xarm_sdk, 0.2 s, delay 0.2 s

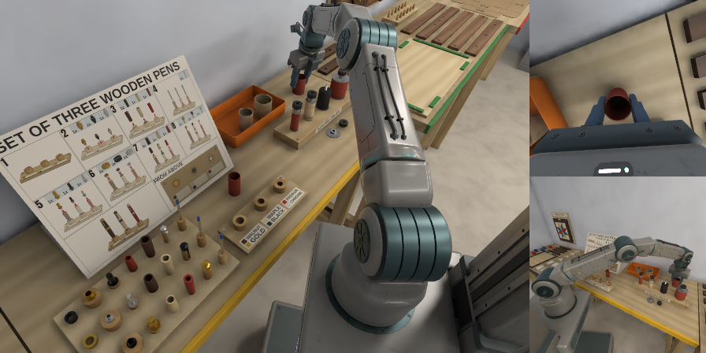R 306 -694 900, 13 -12 -98, -65 -76 1, 41. Base. Camera 217 312 1495, 12 -67 -73, -97 -23 5
arm.set_servo_cartesian([306.0, -693.8, 899.8, 179.6, -10.3, -40.7])
arm.set_gripper_position(320)
base.move(0.0, 0.0, 0.0)

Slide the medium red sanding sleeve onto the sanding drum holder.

arm.set_servo_cartesian([287.1, -671.8, 953.7, 179.7, -10.2, -37.2])
arm.set_gripper_position(303)
